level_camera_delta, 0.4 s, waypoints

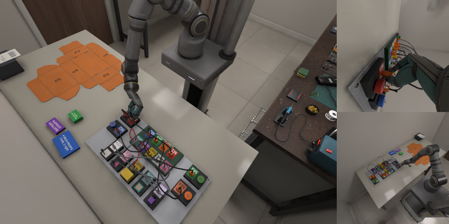R -131 650 422, -40 65 -64, 76 -15 -63, 3, tips 14 29 104, 13 52 106, 5 38 52. Base. Camera 696, 4 82 58, 100 -5 0

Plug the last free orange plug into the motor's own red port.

R500506500502501501497t505527487i506472486m500500500 B500500500
